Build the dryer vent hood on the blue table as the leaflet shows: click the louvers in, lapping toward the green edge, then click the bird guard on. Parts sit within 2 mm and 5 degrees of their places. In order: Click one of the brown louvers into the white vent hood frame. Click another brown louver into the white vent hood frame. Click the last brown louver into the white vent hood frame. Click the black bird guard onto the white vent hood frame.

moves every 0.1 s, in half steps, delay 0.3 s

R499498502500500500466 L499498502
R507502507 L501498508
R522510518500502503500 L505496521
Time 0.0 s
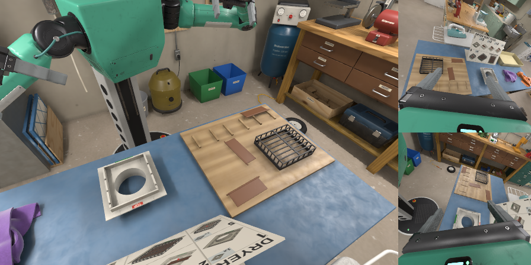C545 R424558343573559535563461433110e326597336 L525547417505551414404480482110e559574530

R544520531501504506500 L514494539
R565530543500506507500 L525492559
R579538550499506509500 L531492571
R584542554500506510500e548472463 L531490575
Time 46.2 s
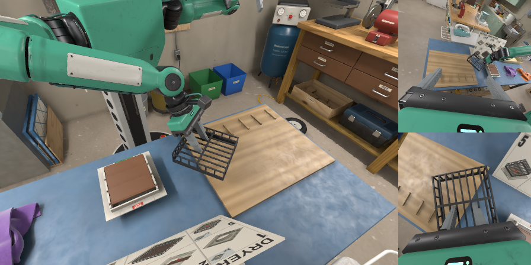C545 R499613344542589483457503410037e397530323 L537544444505551414404479482110e539565570

R388500468502538501500e405534490
R389502467502538501500e405528497
R391504468502538501500e405546500
R392510469502538501500e403552503
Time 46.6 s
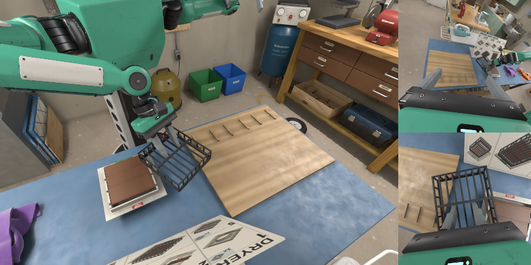C545 R476613338536590474434505425037e377532320 L537544444505551414404479482110e540566570

R398514471500536503500
R420512478500528503500
R446510487500518500500
R472506491500510500500
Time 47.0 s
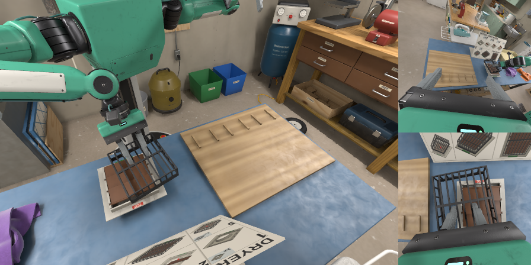C545 R454615331528590467417506445037e356540320 L537544444505551414404479482110e539565570

hold
hold
hold
hold
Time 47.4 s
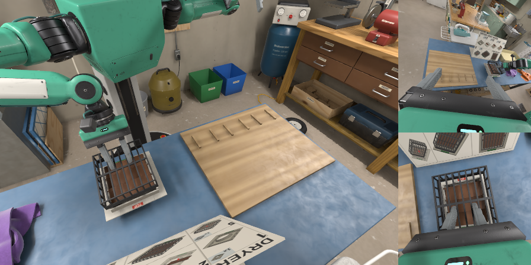C545 R444617329524591465411506455037e345546322 L537544444505551414404479482110e540565570

hold
R499500502
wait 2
R499498502
hold
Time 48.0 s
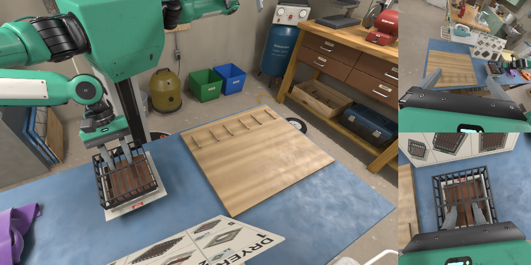C545 R444617328523591465411505456037e345546322 L537544444505551414404479482110e540565570

hold
R499506502
R499512502
R500514500
R500512500
R500510503
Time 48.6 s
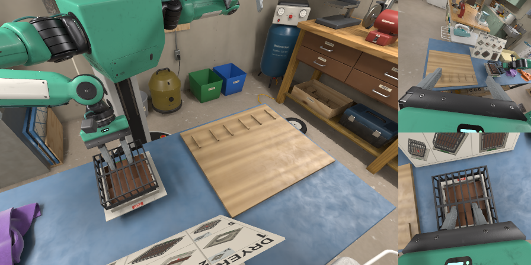C545 R445617329523591465411505456037e346546322 L537544444505551414404479482110e540565570

R502508504
R501508506
R498508506498500499500
R497512505494498501500
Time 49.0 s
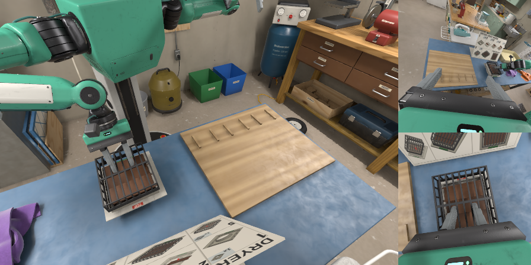C545 R445620328523591465411505456037e347547321 L537544444505551414404479482110e540565570

R497514505492500501500
R499516504491500503500e523510492
R500518503491500503500e521518490
R499518502e512520494
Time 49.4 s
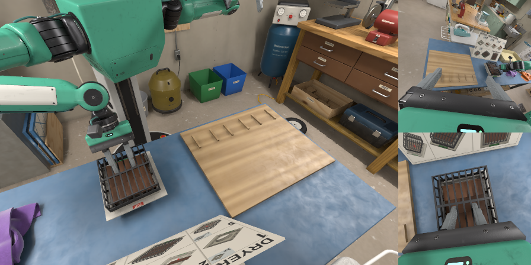C545 R445623329523590463411504455037e348547321 L537544444505551414404479482110e540565570

R497514500e507518497
R497512500
hold
hold
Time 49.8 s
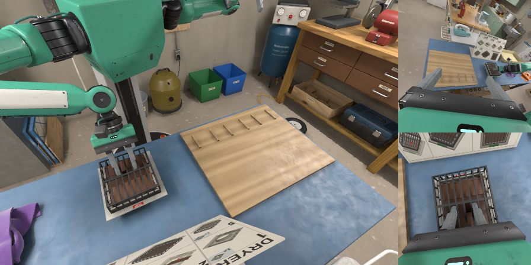C545 R445626330521588458411500455037e352550319 L537544444505551414404479482110e540565570

R496506502
R496500502
R496492502
hold
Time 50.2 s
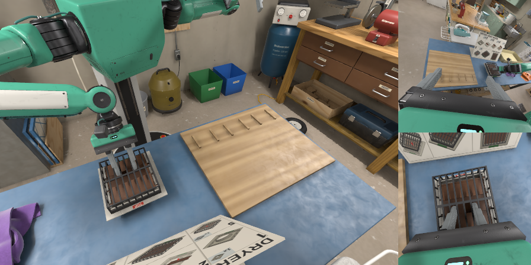C545 R445626330521588457411500455037e352551319 L537544444505551414404479482110e540565570

R499492502
hold
hold
R498500499
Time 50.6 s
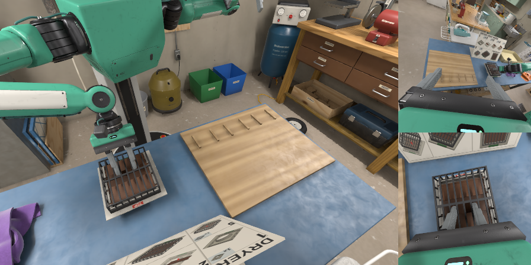C545 R445626330521588458411500455037e351551319 L537544444505551414404479482110e540566570

R497504500500500500514
R497504500500500500504
R499500502
R499496502
R499490502
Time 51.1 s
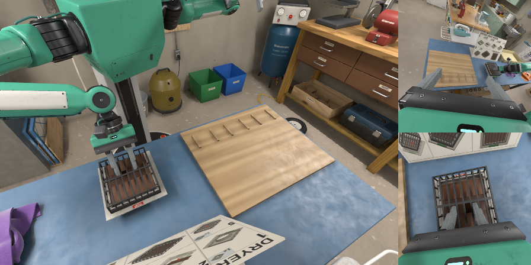C545 R445626329521588458411500455045e351551319 L537544444505551414404479482110e540565570

R497482500
R497472500
R496454499
R491436499500500500540
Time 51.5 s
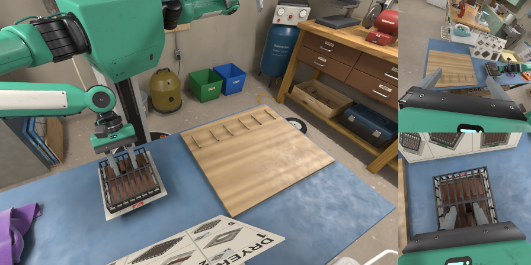C545 R445626330521588458411500455041e351551319 L537544444505551414404479482110e540565570

R474424492500500500540e456480518
R455424484500500500540
R434438476500500500540
R422458472500500500523
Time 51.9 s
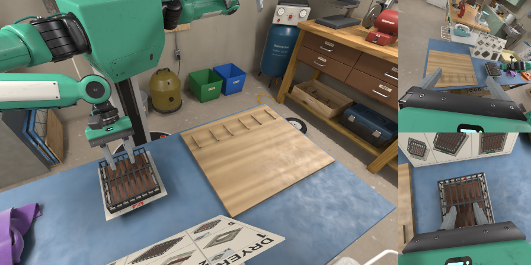C545 R445619329521588458411500455041e348549320 L537544444505551414404479482110e540565570

R415474468
R420484468
R438490477
R459494486
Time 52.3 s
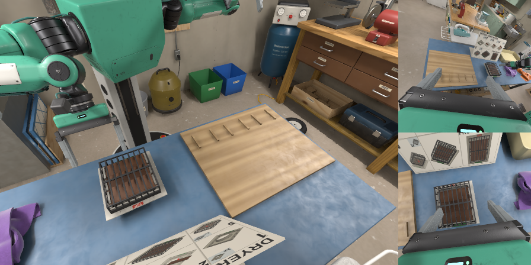C545 R435605326521588458411500455110e330551327 L537544444505551414404479482110e540566570

R480496493
R494498498
hold
hold
